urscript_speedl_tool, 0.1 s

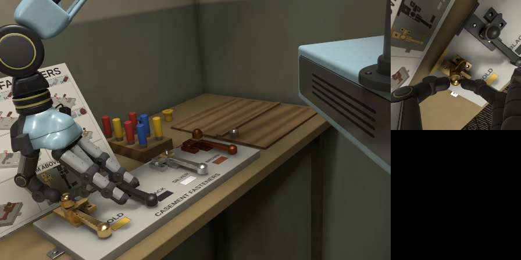R -278 339 606, 7 100 -1, 99 -7 -15, 19, tips 0 -23 158, 30 120 161, 0 19 161, -30 123 159. Base. Camera 401, -4 35 93, 99 11 0

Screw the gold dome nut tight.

speedl(in_tool([-0.003, 0.001, 0.000, -0.01, -0.08, 1.19]), a=5)
rq_move(248)
set_thumb([0.000, -0.012, -0.002])
set_index([0.000, 0.000, 0.000])
set_middle([0.000, -0.010, -0.008])
set_ring([0.000, 0.000, 0.000])
set_base([0.000, 0.000, 0.00])
